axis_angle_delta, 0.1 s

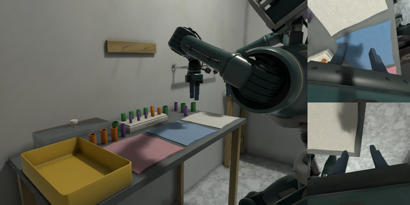R 427 -369 140, -1 -1 -100, 36 -93 0, 55. L 463 -64 157, -1 0 -100, -83 56 1, 55. Base. Camera -150 817 345, 71 -68 -20, -70 -72 -2

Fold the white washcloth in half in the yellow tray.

right position: 0.7 0.2 -0.4; rotation: 0.00 0.00 -1.00 8.5
left position: -0.1 -1.1 -0.6; rotation: 0.00 0.00 1.00 3.0
base: 0.0 0.0 0.0
